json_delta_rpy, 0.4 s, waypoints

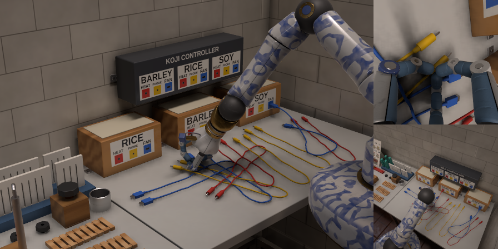R 629 143 805, 54 18 -82, 65 -70 28, 5, tips 0 -12 131, 8 4 128, -8 6 130. Base. Camera -500 1107 1548, 70 -60 -38, -65 -76 -1

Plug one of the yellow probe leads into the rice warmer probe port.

{"arm": {"position": {"x": 0.8, "y": -2.7, "z": 8.6}, "rotation": {"roll": -0.9, "pitch": -0.5, "yaw": -0.1}, "grip": 0.00, "thumb": {"thumb_x": 0.0, "thumb_y": 7.6, "thumb_z": -3.9}, "index": {"index_x": -6.7, "index_y": -3.6, "index_z": -2.6}, "middle": {"middle_x": 6.6, "middle_y": -5.4, "middle_z": -4.5}}, "base": {"forward": 0.1, "left": 0.0, "turn_left": 0.0}}
